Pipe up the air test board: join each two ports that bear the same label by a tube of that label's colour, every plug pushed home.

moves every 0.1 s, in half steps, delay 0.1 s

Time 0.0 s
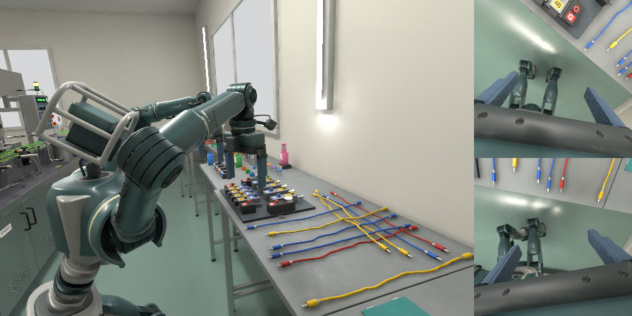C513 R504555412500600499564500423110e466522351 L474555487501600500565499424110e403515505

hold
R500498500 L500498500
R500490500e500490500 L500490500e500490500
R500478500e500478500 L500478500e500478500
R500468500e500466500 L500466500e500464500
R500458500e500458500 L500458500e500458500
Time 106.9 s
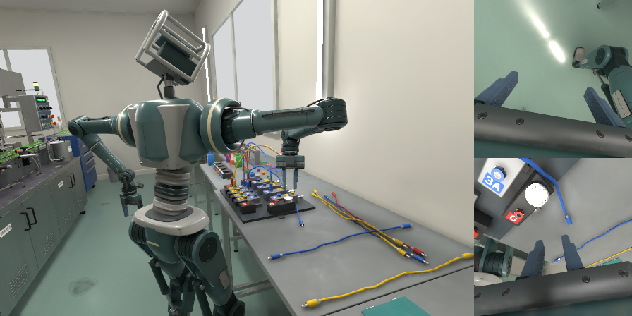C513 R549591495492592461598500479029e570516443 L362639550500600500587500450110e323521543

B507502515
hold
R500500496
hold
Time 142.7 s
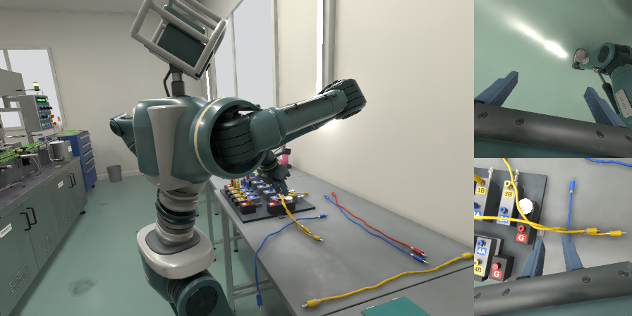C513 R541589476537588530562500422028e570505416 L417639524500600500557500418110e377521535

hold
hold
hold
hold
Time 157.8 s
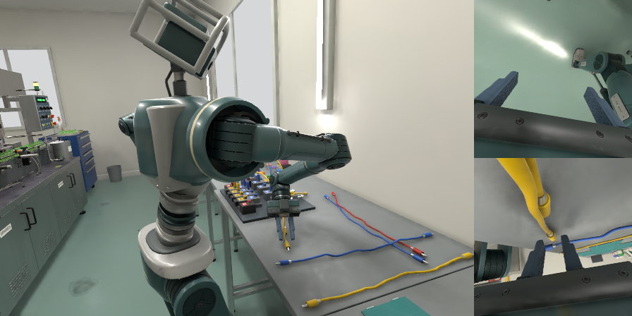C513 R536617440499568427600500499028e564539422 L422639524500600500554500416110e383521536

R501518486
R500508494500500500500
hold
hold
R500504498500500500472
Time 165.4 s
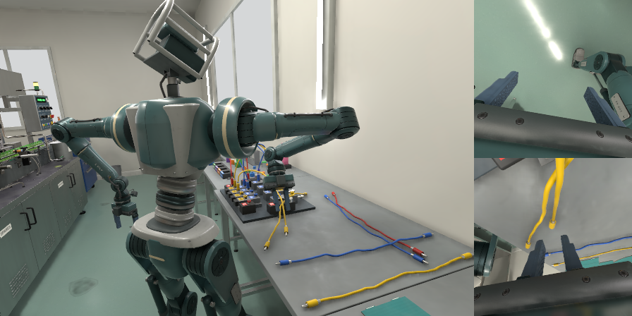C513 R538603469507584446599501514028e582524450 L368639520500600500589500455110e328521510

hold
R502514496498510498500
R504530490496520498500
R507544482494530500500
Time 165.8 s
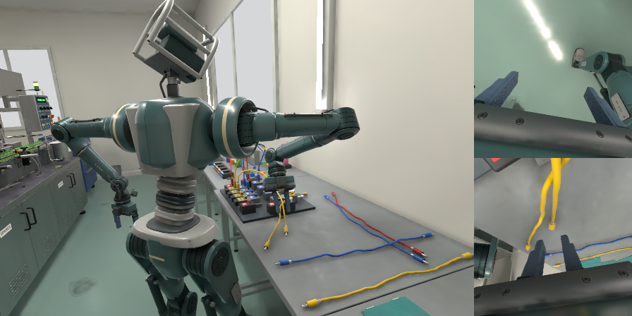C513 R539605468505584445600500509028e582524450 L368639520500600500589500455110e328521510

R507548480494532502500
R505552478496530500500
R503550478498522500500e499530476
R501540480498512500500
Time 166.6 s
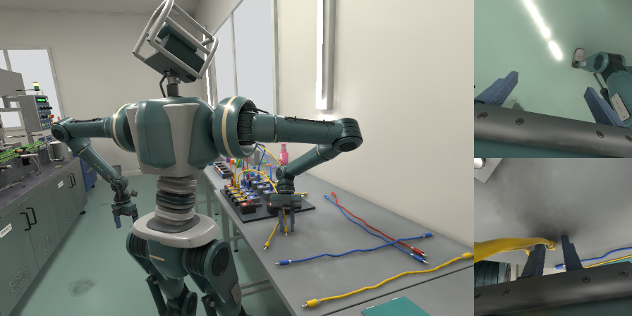C513 R540620462491581442599500485028e582532444 L368639520500600500589500455110e328521510

R498504498500500500473
hold
hold
hold
hold
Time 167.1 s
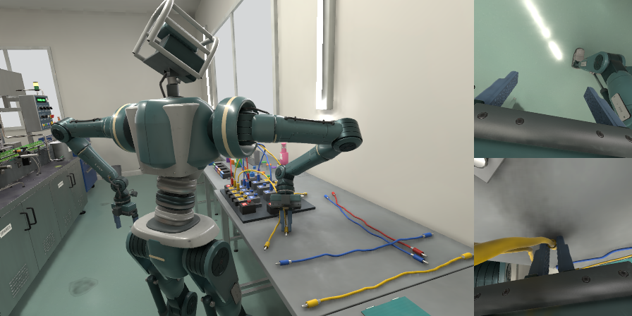C513 R539620462491581442599500485013e582532445 L368639520500600500589500455110e328521510

hold
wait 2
R506472506508498498500
R511440520518492499500
R524420555528480497500
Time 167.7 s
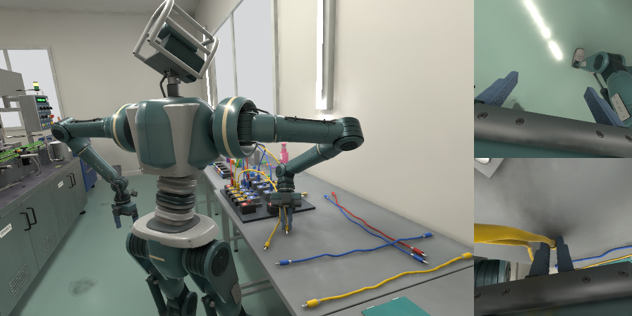C513 R540616463492583445599500486012e582531443 L368639520500600500589500455110e328521510

R536420590534468497500
R545428612534460499500
R547438618532458501500e501468524
R547444622530458503500e499468530
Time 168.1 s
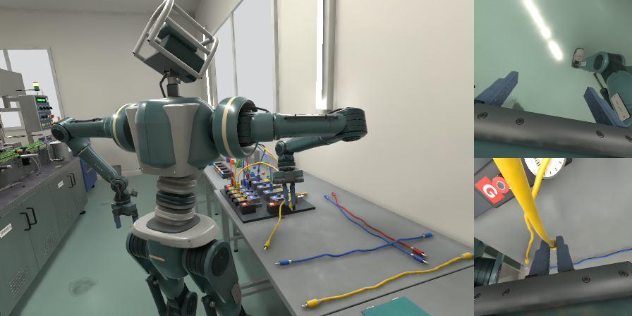C513 R548601481503594465600500509012e583524439 L368639520500600500589500455110e328521510

R545446626532458505500e499472530
R545448624532460509500
R543448626534460511500
R539454628535462515500
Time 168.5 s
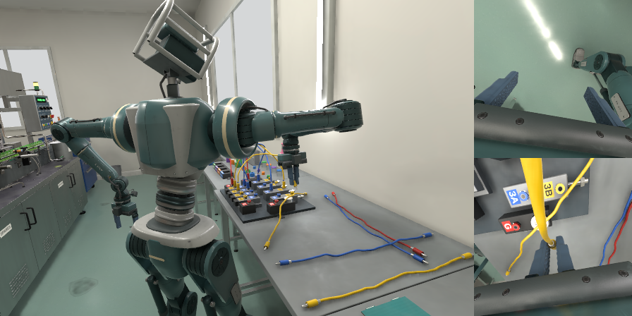C513 R557589507505599488593500537012e582518445 L368639520500600500589500455110e328521510

R531458631537464520500
R514464637541464524500e494502540
R498472640541464528500e490508554
R476486641539462530500e485524567
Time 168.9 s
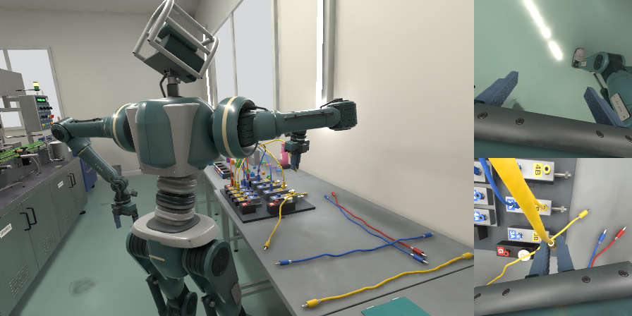C513 R562581535489598514580500561012e581518452 L368639520500600500589500455110e328521510

R458500636537462532500e477538581
R441512630533462533500e466546591
R433524619527466531500
R428544607521470529500
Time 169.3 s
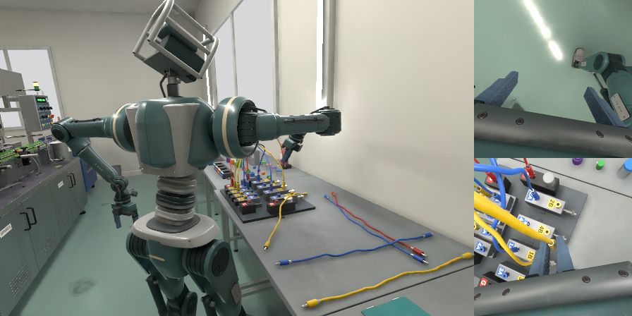C513 R553581562461587529560500580012e577524469 L368639520500600500589500455110e328521510

R428562591517474525500
R443570560509484516500
R467564531504494506500
R486542509
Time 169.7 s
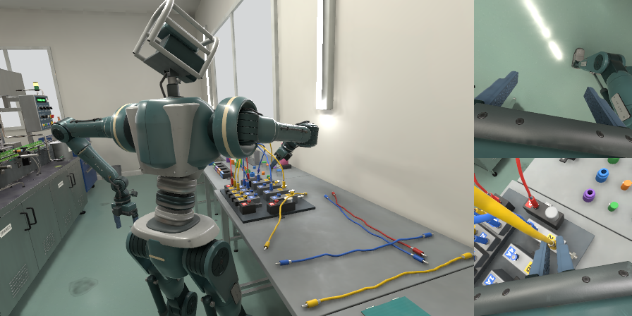C513 R541592579445578530547500588012e563537487 L368639520500600500589500455110e328521510

R494518502500500500500
hold
hold
R500500498
hold
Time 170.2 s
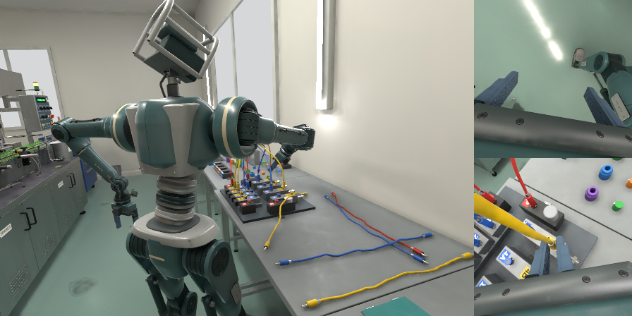C513 R539596580444577530547499588012e561540489 L368639520500600500589500455110e328521510

R500504500
R498512500
R498518500
R500516500
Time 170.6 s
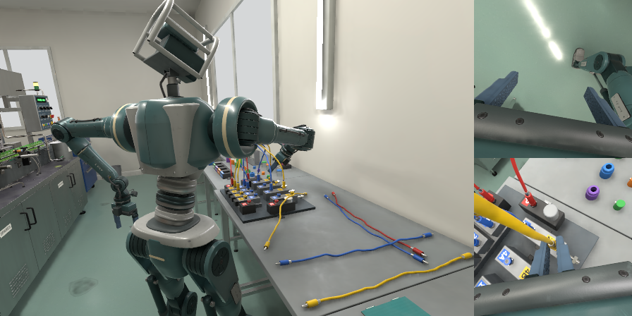C513 R539598579444578530547499588012e561540490 L368639520500600500589500455110e328521510

R498510502
R496504502
R496506502
R500510500
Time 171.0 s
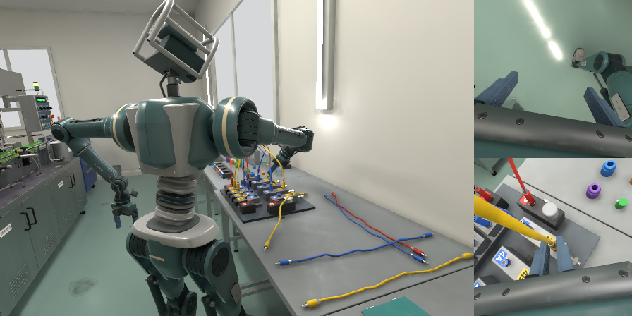C513 R539600580444578530547499588012e560542490 L368639520500600500589500455110e328521510

R502510498
R502508498
hold
hold
R500512500
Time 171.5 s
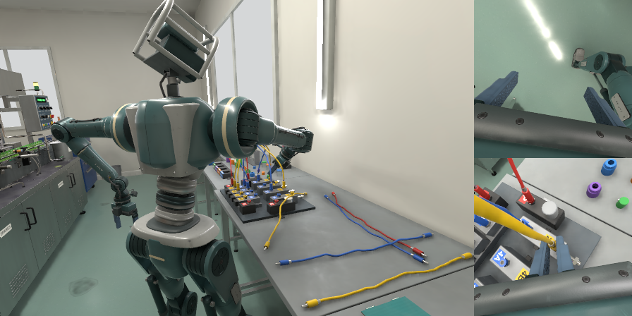C513 R539601580444577530547499588012e559542490 L368639520500600500589500455110e328521510

R500520500
R500528498e494506506
R502534498
R500532498
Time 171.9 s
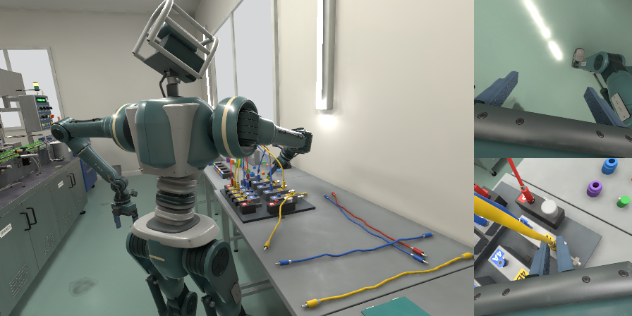C513 R539602580444577531547499588012e558543491 L368639520500600500589500455110e328521510

R502524498
R500514498
R500502498
R500498498
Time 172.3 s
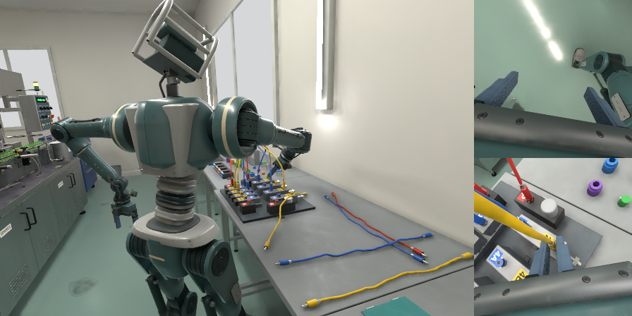C513 R539603580444577531547499588012e558543491 L367639520500600500589500455110e328521510

hold
hold
R500498500500500500511
hold
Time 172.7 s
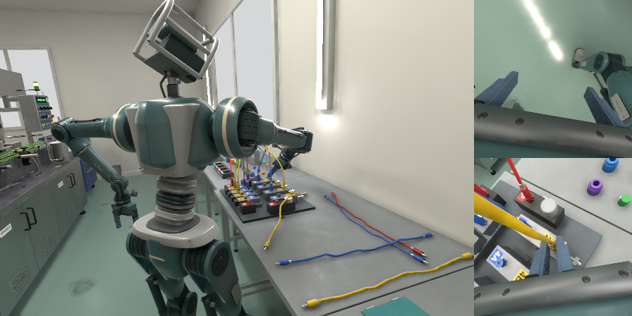C513 R539603580444577530547499588012e559543490 L368639520500600500589500455110e328521510

hold
hold
R504496498
R518474489498502500500
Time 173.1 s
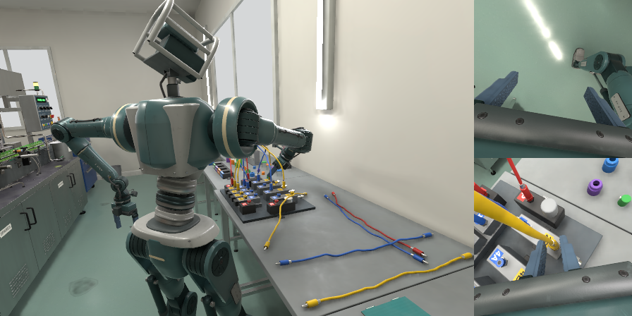C513 R539603579444577530547499588023e559543490 L368639520500600500589500455110e328521510

R539448480498506498500
R565440467494522490500
R580448455489538484503e565442431
R582466449483550481500
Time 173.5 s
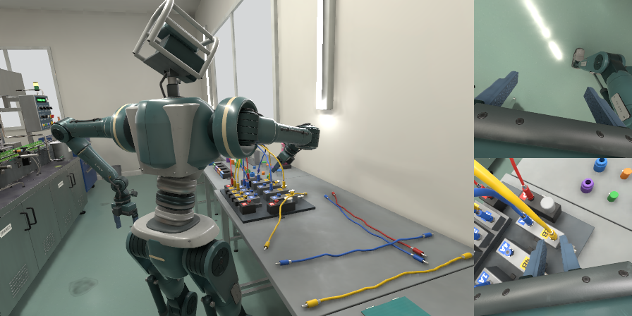C513 R547594576449580532553499585023e566538484 L368639520500600500589500455110e328521510

R574482449479554481500
R568494447477554481500
R565498441475552483500
R559500428473552485500e520460463
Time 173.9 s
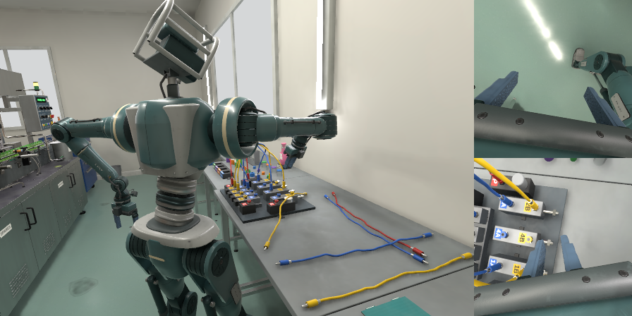C513 R563589565474590536580499560026e575527471 L368639520500600500589500455110e328521510

R555502418469554487503e516464461
R548502406466552491500e514470459
R542504398466550493500e512474462
R534504399468544495500
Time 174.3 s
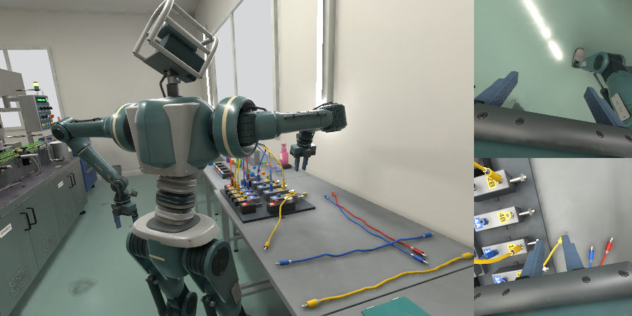C513 R574589548494597522597500526029e579520463 L368639520500600500589500455110e328521511

R524502411472536497500
R512500444482522499500
R503500478
hold
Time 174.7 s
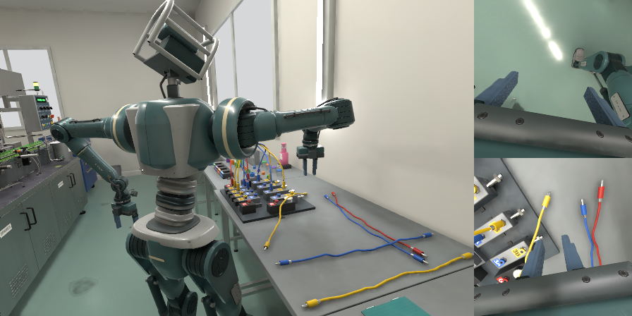C513 R580590531501600504600499501029e581517455 L368639520500600500589500455110e328521510

R500500502
B499500499
B495499490
B486497473
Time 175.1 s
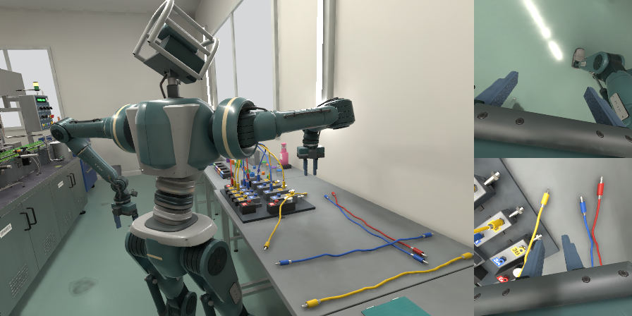C513 R580590530501600503600499500029e581517455 L368639520500600500589500455110e328521510

B476495455
B469494441
B466494435
B467494436
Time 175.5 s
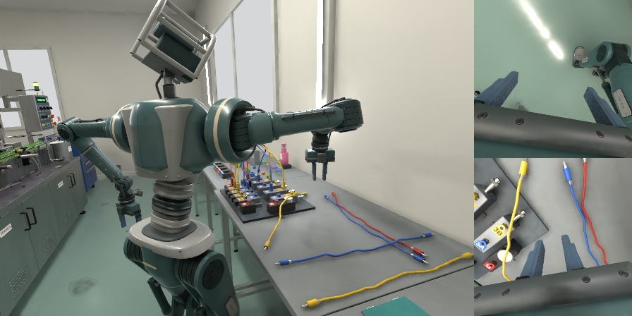C513 R585590507501600503599499489029e578517432 L373639520500600500584500445110e333521515

B471495445
B479496460
B490498479
hold
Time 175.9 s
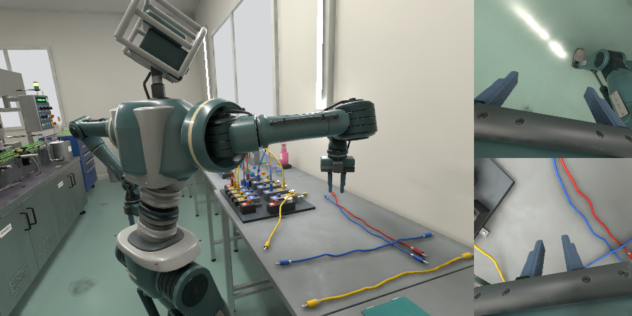C513 R588590472502600503596499473029e569517400 L381639519500600500574500432110e340521521

hold
hold
hold
hold
